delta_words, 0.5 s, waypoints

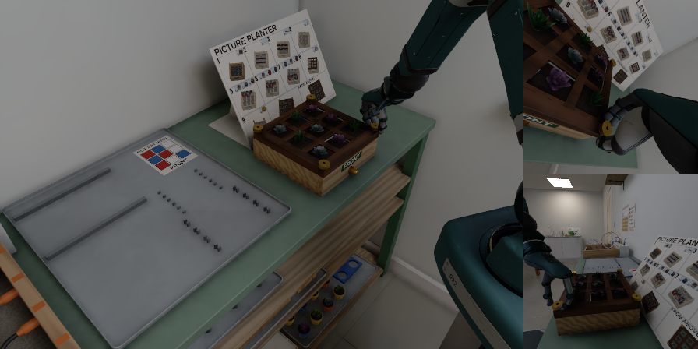R 301 625 939, 21 97 9, -38 0 92, 30, tips 15 25 124, 24 69 125, 6 69 125. Base. Camera 730, -1 65 76, 100 1 0

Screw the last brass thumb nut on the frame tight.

R right 0 close 27t503527493i498485497m500484495 B500500500
